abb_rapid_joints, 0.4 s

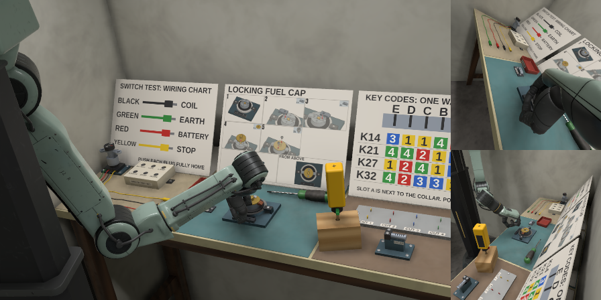R joints 63 11 95 42 -100 -78, 405 -325 39, 6 3 -100, 90 43 7, 0, tips 22 47 128, 25 63 130, 8 52 87, -14 48 77. Torso joints 705. Camera -899 -640 949, 86 21 -46, 15 -98 -16
MoveAbsJ [62.6,10.8,94.7,41.8,-100.2,-78.2], vmax, fine, tool0;
g_MoveTo 0.0;
Set_thumb [22.2,47.4,128.0];
Set_index [25.2,62.6,130.5];
Set_middle [7.9,52.2,86.8];
Set_ring [-13.6,48.4,77.2];
Set_torso [704.9];

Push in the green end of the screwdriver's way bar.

MoveAbsJ [62.6,11.0,95.6,41.9,-101.0,-77.6], vmax, fine, tool0;
g_MoveTo 8.6;
Set_thumb [22.3,32.2,129.1];
Set_index [23.2,77.5,131.0];
Set_middle [8.0,52.2,87.3];
Set_ring [-13.6,48.4,78.4];
